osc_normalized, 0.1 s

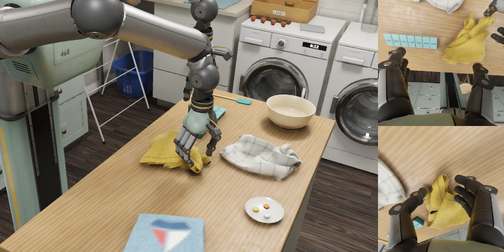R 547 -7 66, 0 0 -100, -54 -84 0, 55, tips 0 -38 145, 23 35 147, 0 35 147, -23 35 147. L 461 151 192, 0 0 -100, 0 -100 0, 126, tips 0 76 145, 23 -74 147, 0 -74 147, -23 -74 147. Base. Camera 926 -889 708, -37 79 -50, 89 45 6

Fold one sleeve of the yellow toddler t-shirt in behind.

[0.000, 0.000, -0.033, 0.000, 0.000, 0.000, 0.17, 0.000, -0.014, 0.003, 0.000, 0.006, 0.000, 0.000, 0.006, 0.000, 0.000, 0.006, 0.000, 0.000, 0.000, 0.000, 0.000, 0.000, 0.000, -1.00, 0.000, 0.000, 0.000, 0.000, 0.000, 0.000, 0.000, 0.000, 0.000, 0.000, 0.000, 0.000, 0.000, 0.000, 0.000]
